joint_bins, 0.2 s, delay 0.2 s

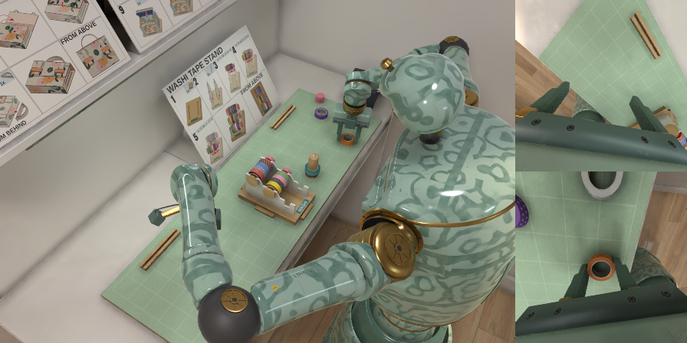R joints 86 79 -93 129 -132 93 -84, 371 -341 29, 0 0 -100, -95 -30 0, 45. L joints 133 64 -118 116 -110 104 -131, 447 320 177, -1 0 -100, 57 -82 -1, 110. Torso joints 252. Base. Camera 36 753 1048, 36 -58 -73, -85 -53 0

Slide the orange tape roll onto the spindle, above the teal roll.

151 107 124 131 134 144 118 80 129 128 128 128 128 129 128 255 127 128 128 128
